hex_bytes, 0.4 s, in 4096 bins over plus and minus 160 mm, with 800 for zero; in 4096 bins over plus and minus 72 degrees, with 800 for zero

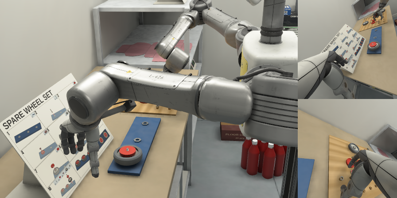R 14 647 1455, -1 100 1, -69 -2 72, 38, tips 13 13 128, 16 88 129, 7 47 80, -11 44 71. L -166 477 728, 0 100 0, 55 0 -83, 104, tips 9 10 133, 25 -112 135, 6 -113 135, -11 -113 131. Base. Camera 708, -1 41 91, 100 4 0

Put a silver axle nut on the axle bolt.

7F58018858007FF7F9B678108527B98067AC7BB800800800800800800800800800800800800000800800800800800800800800800800800800800800800
